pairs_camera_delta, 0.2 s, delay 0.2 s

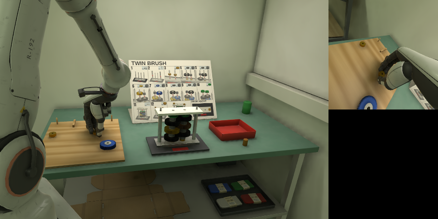R -269 84 947, -4 93 36, -63 -31 71, 18, tips 21 48 176, 34 86 178, 9 87 176, -15 61 79, -31 59 72. Base. Camera 459, 5 -93 -36

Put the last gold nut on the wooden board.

position x=+1 y=+1 z=+1 rotation rx=+0.1 ry=+0.0 rz=+0.0 grip=-2 thumb thumb_x=+0 thumb_y=-1 thumb_z=+0 index index_x=+0 index_y=+1 index_z=+0 middle middle_x=+0 middle_y=+1 middle_z=+0 ring ring_x=+0 ring_y=+1 ring_z=+0 little little_x=+1 little_y=+0 little_z=+0 | base forward=+0 left=+0 turn_left=+0.0
